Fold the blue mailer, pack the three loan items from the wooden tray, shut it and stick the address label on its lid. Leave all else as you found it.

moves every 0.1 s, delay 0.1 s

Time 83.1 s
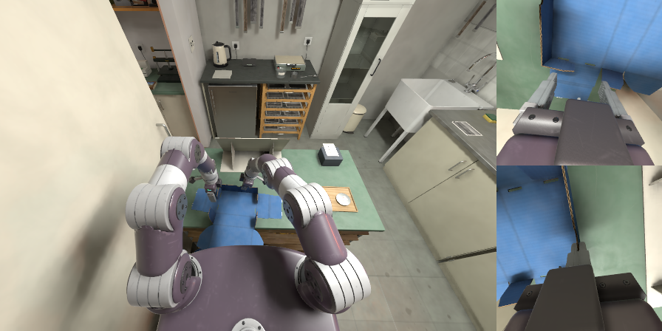C552 R495723377474597503510500599003e526617329 L458707359500600499493499400082e457589325 E500552

L500496495
hold
hold
hold
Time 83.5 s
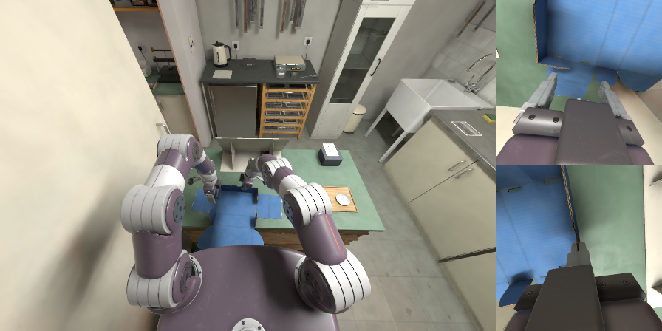C552 R495723376474597503510500600003e526617329 L458705357500600499493499400082e457586324 E500552

L499506480500501500503
L498513462501501500500
L497516455
L498513460501501500500
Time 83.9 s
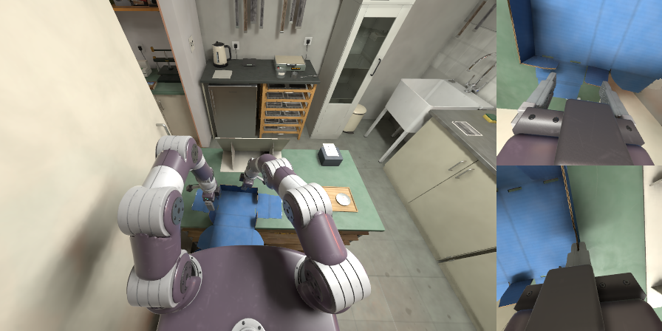C552 R495723376474597503510500600003e526617329 L457709347500600499492500400085e456586323 E500552

L499509473
L500504486
L500502494
hold
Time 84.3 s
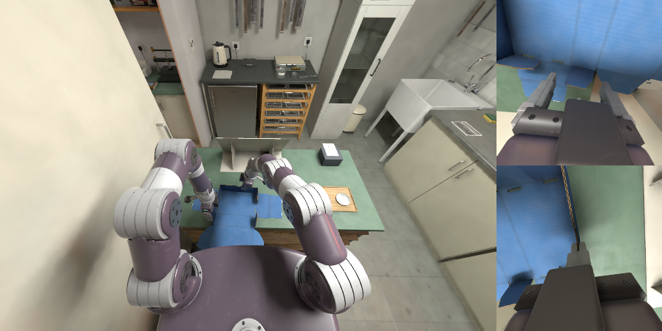C552 R495723377474597503510500600003e526617329 L457712337500600500492500400085e456587321 E500552

hold
hold
L501518499
L501534500
L501528504
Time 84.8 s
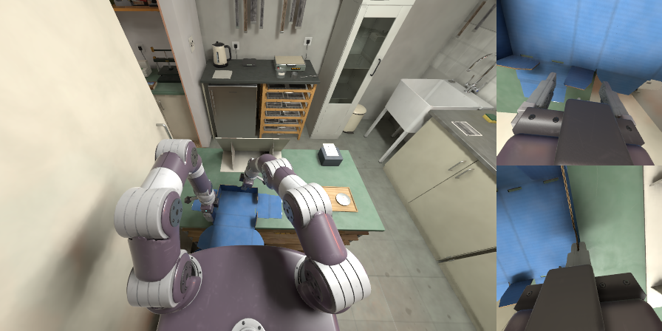C552 R495723377474597503510500600003e526617329 L457715337500600500492500400085e456589322 E500552

L501510508
L501496511
L501490512
L502487515
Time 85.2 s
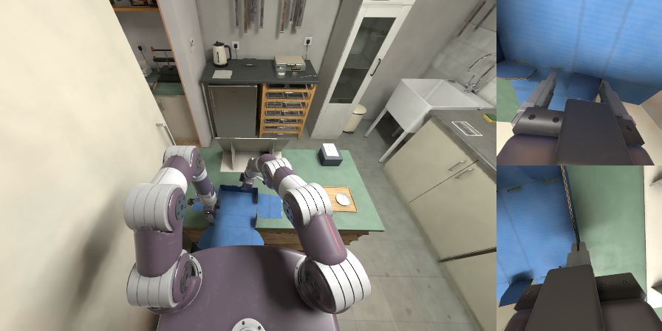C552 R495723376474597502510500600003e526617329 L457722340500600499492500400085e456596324 E500552

L502488517500500500500
L502490519
L502493520
L502495520
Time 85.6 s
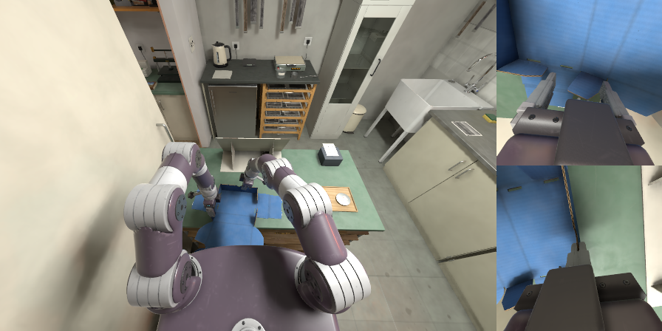C552 R495723377475597503511499599003e526617329 L458717347500600499492499400085e457594325 E500552

L502496520500500500500
L502498519
L502500519500500500497
L502502518
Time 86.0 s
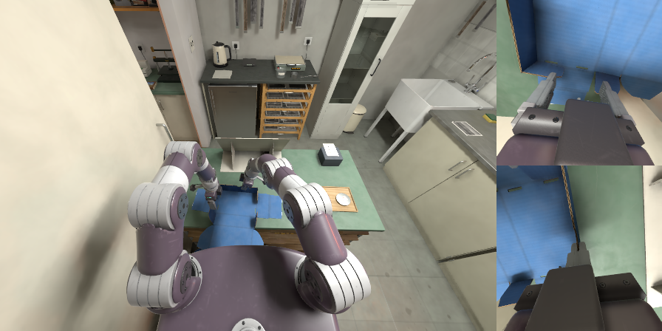C552 R495723376474597503510500600003e526617329 L458716355500600498492498400085e457595327 E500552

L502503515
L502503511
L501503507
L501502504
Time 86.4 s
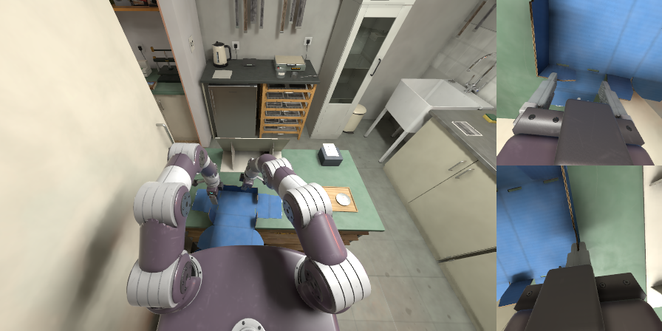C552 R495723376474597503510500600003e526617329 L459717362500600498492498400081e457599329 E500552

hold
L500502501
hold
hold
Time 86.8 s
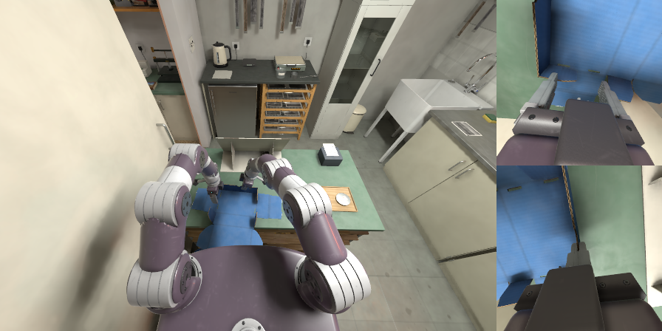C552 R495723377475597503511500599003e526617330 L459717363500600499492499400081e457599330 E500552

R500502497500498500527 L495490497499493500460
R500499497500498500540 L490479493499484500460
R499480496500499500540 L486480488500474501460
R498461491500500500540 L484488484500467501460
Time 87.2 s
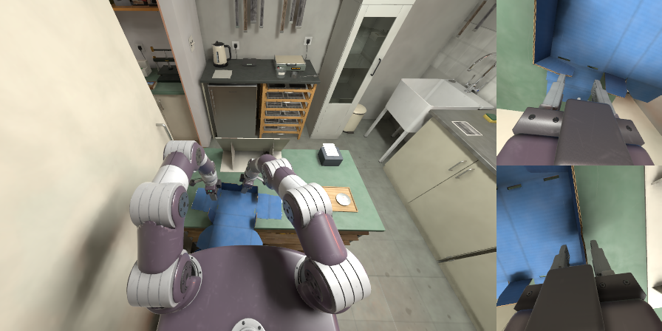C552 R495723375475597502510500600055e526617328 L456712361501600499507499400042e456595327 E500552

R496466474500500500531 L483493481500464500460
R493485458 L484494481501463500472
R492508458 L485496481501463501500
R494526468 L487498482500463501500
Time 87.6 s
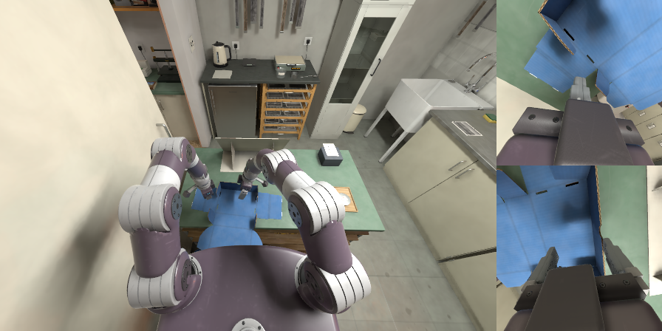C552 R493712365475597503510499599088e524602324 L449710354501600500557500418000e451589325 E500552

R497541482 L489502481500463501500
R500545494 L492504480500463501500
R501534499500500501500 L495506480500463501500
R501519499 L497510480500465501500
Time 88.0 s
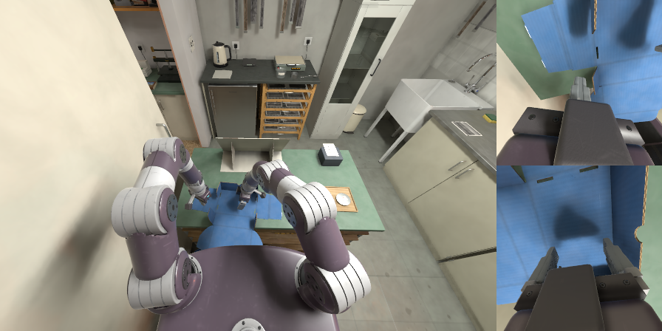C552 R492729358475597502510500600088e522612323 L445711346499600501591501459000e448587322 E500552

R501509499 L499522483500475501500
R501507499 L503531487500485501500
R501505500 L515522492
L527506495
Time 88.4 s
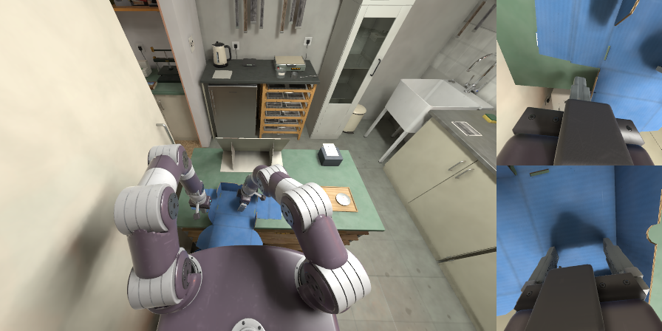C552 R492733359475597502510500600089e522618323 L445721340498600500599502490000e448594323 E500552

L529498496501500500500
L525498497
L522502497500500500500
L522506497
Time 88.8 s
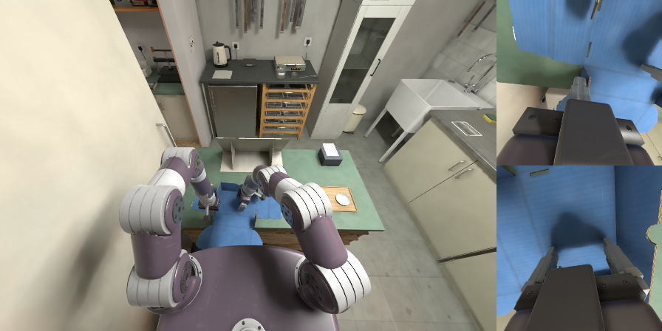C552 R492733359474597502510500600089e522618324 L456721340498600501600503491000e456596323 E500552

L521512496
L519516496
L514518496
L510517497
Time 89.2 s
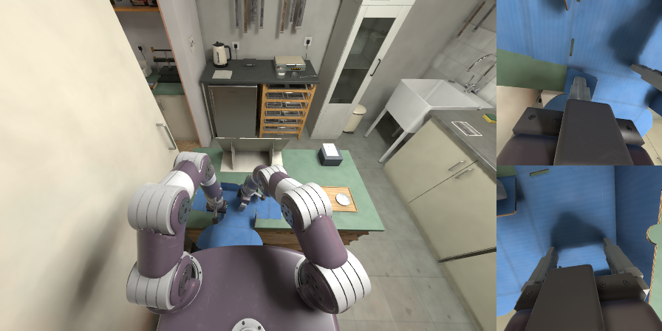C552 R492733359474597502510500600089e522618324 L464726338497600500599503490000e463600322 E500552

L505511497
L502501498
L499481500
L496464500
